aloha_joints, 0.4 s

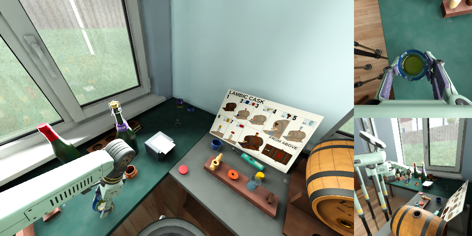R joints -99 107 95 142 92 103 -162, 426 249 50, -25 43 -87, 86 51 0, 52. Torso joints 598. Base. Head -6 38. Camera 242 -9 581, 78 -8 -61, -11 -99 0
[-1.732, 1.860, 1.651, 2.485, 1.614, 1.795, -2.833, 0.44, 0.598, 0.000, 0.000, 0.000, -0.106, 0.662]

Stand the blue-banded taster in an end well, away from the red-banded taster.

[-1.767, 1.920, 1.496, 2.457, 1.499, 1.829, -2.727, 0.40, 0.598, 0.000, 0.000, 0.000, -0.107, 0.660]
